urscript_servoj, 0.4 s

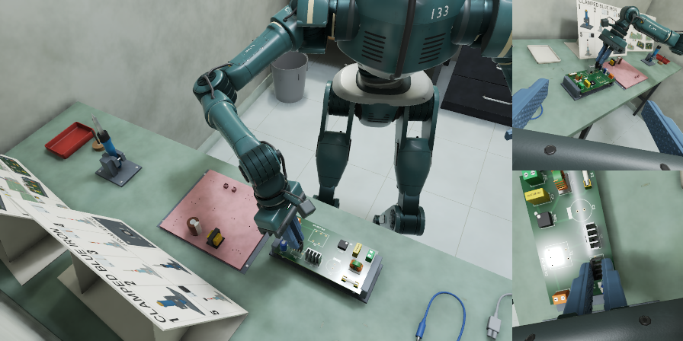R joints 69 41 -65 83 -96 82 -33, 557 -192 877, 12 32 -94, 94 -34 0, 12. L joints 18 28 20 118 -82 91 -30, 424 218 1039, 37 -90 -24, -91 -40 10, 110. Torso joints 336. Base. Camera 970 -136 1562, -64 -19 -74, -20 98 -8
servoj([1.2119, 0.7238, -1.1339, 1.4401, -1.6700, 1.4260, -0.5838]) # right
rq_move(227) # right
servoj([0.3228, 0.4865, 0.3550, 2.0676, -1.4293, 1.5826, -0.5156]) # left
rq_move(0) # left
set_torso([0.336])
set_base([0.000, 0.000, 0.0000])

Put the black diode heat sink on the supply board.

servoj([1.1995, 0.7229, -1.1388, 1.4362, -1.6769, 1.4103, -0.5897]) # right
rq_move(255) # right
